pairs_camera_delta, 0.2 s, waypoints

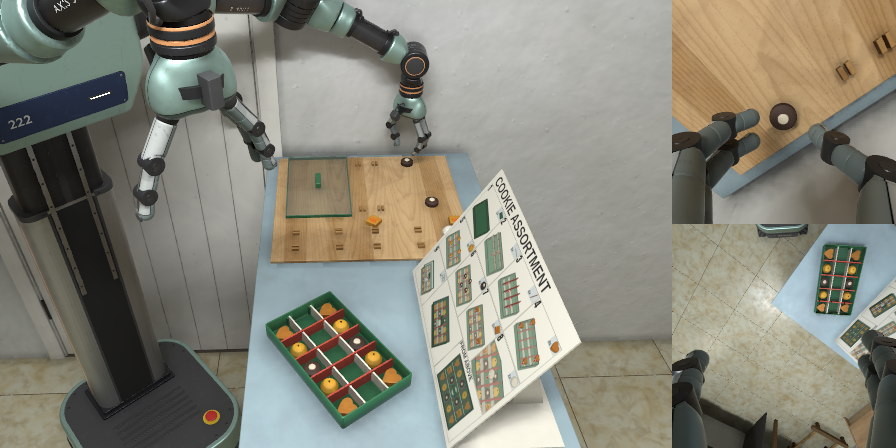R -139 -49 640, 0 78 63, 74 -42 52, 126, tips 0 -75 146, 12 74 147, -12 74 147. L 186 -210 1563, 0 78 63, -77 -40 49, 41, tips 0 30 145, 12 -29 146, -12 -28 147. Base. Camera 1741, 0 -78 -63

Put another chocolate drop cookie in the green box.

R: position x=+2 y=-2 z=+2 rotation rx=-0.1 ry=-0.1 rz=+0.1 index index_x=+0 index_y=+0 index_z=+0 middle middle_x=+0 middle_y=+0 middle_z=+0 | L: position x=+0 y=+0 z=+2 thumb thumb_x=+0 thumb_y=+0 thumb_z=+0 index index_x=+0 index_y=+1 index_z=+0 middle middle_x=+0 middle_y=+0 middle_z=+0
